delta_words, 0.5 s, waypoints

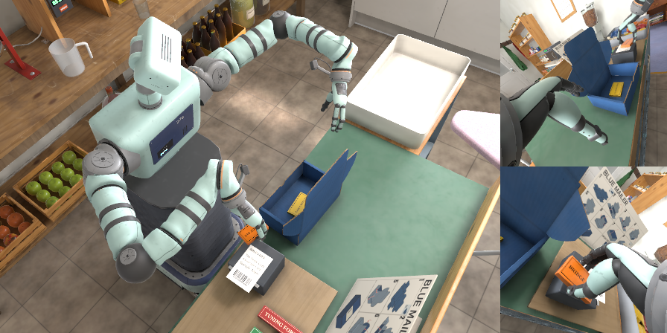R -49 1034 516, 2 100 -2, 67 -3 -74, 39, tips 13 10 105, 18 62 105, 3 62 105. L 184 981 861, -30 93 -22, -25 14 96, 81, tips 13 10 103, 18 -89 104, 4 -89 105. Base. Camera 1175, -5 82 57, 100 6 0

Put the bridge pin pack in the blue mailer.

R right 103 down 5 away 127 ccw 13 tipleft 1 close 14t501521496i500486497m500491498 L right 1t500500500i500500500m500500500 B500500500
